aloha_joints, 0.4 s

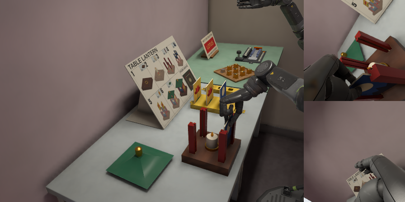R joints 39 56 6 114 -83 54 -101, 441 -251 493, 16 99 3, 99 -17 3, 96, tips 15 -12 123, 21 106 124, 4 106 125, -13 107 122, -28 104 102. L joints 118 80 -122 137 44 -84 58, 374 381 171, 2 41 -91, -100 -8 -5, 0, tips 15 -37 124, 17 -50 125, 6 -45 63, -10 -43 55, -22 -42 51. Torso joints 379. Base. Camera 199 1169 725, 46 -74 -49, -87 -48 -9
[2.067, 1.399, -2.125, 2.394, 0.773, -1.464, 1.006, 0.00, 0.015, -0.037, 0.124, 0.017, -0.050, 0.125, 0.006, -0.045, 0.063, -0.010, -0.043, 0.055, -0.022, -0.042, 0.051, 0.684, 0.975, 0.108, 1.992, -1.452, 0.935, -1.760, 1.00, 0.015, -0.012, 0.123, 0.021, 0.106, 0.124, 0.004, 0.106, 0.125, -0.013, 0.107, 0.122, -0.028, 0.104, 0.102, 0.379, 0.000, 0.000, 0.000]

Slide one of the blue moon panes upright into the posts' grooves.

[2.009, 1.394, -2.148, 2.390, 0.704, -1.433, 1.049, 0.00, 0.019, -0.051, 0.119, 0.018, -0.046, 0.123, 0.006, -0.045, 0.063, -0.010, -0.042, 0.056, -0.022, -0.042, 0.051, 0.683, 0.975, 0.109, 1.992, -1.452, 0.935, -1.760, 1.00, 0.015, -0.012, 0.123, 0.021, 0.106, 0.124, 0.004, 0.106, 0.125, -0.013, 0.107, 0.122, -0.028, 0.104, 0.102, 0.379, 0.000, 0.000, 0.000]
